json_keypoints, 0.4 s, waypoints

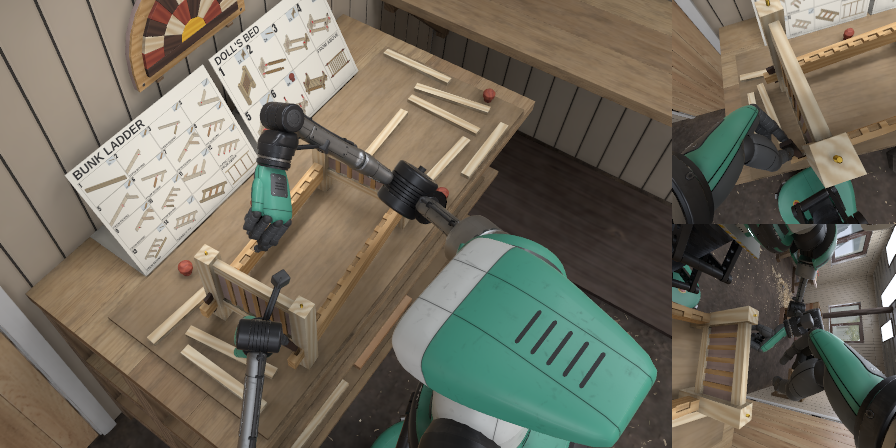R 484 -139 343, 40 41 -82, -68 73 3, 11, tips 15 29 124, 15 65 125, 6 43 74, -10 40 66, -22 39 59. L 413 -45 164, -38 -31 -87, -92 11 37, 0, tips 15 -37 124, 16 -54 126, 7 -45 63, -10 -43 56, -22 -41 51. Base. Camera 111 422 1320, 21 -54 -82, -93 -36 0
{"right": {"points": [435.1, -188.5, 440.9, 494.2, -150.1, 342.5, 473.2, -127.8, 343.4], "thumb": [14.5, 28.6, 124.1], "index": [15.4, 65.4, 125.5], "middle": [6.2, 43.2, 74.3], "ring": [-9.7, 40.3, 66.0], "little": [-21.5, 38.7, 59.2]}, "left": {"points": [459.0, -7.5, 268.2, 403.6, -43.9, 167.7, 422.0, -46.2, 160.3], "thumb": [15.0, -36.7, 124.2], "index": [16.2, -54.3, 125.5], "middle": [6.6, -44.9, 62.7], "ring": [-10.0, -43.1, 55.9], "little": [-21.7, -41.4, 51.2]}, "base": [0.0, 0.0, 0.000]}

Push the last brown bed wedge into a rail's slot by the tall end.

{"right": {"points": [435.1, -188.3, 440.9, 494.3, -150.1, 342.5, 473.0, -127.4, 343.4], "thumb": [14.6, 29.3, 124.1], "index": [15.1, 64.5, 125.4], "middle": [6.1, 43.6, 74.1], "ring": [-9.8, 40.4, 66.2], "little": [-21.2, 38.7, 58.4]}, "left": {"points": [454.5, -10.9, 260.8, 399.4, -45.1, 159.3, 417.9, -47.2, 152.0], "thumb": [16.9, -49.6, 119.9], "index": [18.6, -39.9, 119.8], "middle": [6.6, -44.4, 62.9], "ring": [-10.3, -42.6, 56.0], "little": [-21.2, -40.8, 51.3]}, "base": [0.0, 0.1, 0.000]}
